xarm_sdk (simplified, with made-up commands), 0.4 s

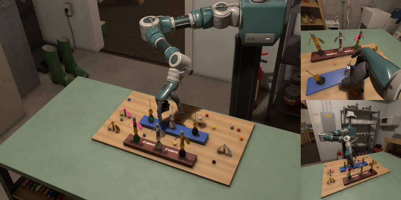R 568 -370 101, 37 25 -89, 55 -83 0, 57, tips 15 -3 125, 15 94 126, 7 44 75, -10 40 66, -21 39 59. Base. Camera 1659 -247 1054, -77 -14 -62, -13 99 -6
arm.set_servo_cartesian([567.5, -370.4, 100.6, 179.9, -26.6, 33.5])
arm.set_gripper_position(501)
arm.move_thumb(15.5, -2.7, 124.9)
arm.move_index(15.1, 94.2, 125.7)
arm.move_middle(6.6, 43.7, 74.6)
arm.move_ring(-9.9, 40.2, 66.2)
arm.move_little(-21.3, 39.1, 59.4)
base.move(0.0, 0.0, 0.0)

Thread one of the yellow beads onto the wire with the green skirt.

arm.set_servo_cartesian([586.1, -375.9, 112.5, 179.9, -22.3, 27.1])
arm.set_gripper_position(266)
arm.move_thumb(15.6, 15.6, 107.1)
arm.move_index(16.2, 74.7, 107.7)
arm.move_middle(6.6, 43.7, 74.7)
arm.move_ring(-10.0, 40.8, 65.3)
arm.move_little(-21.0, 39.0, 59.4)
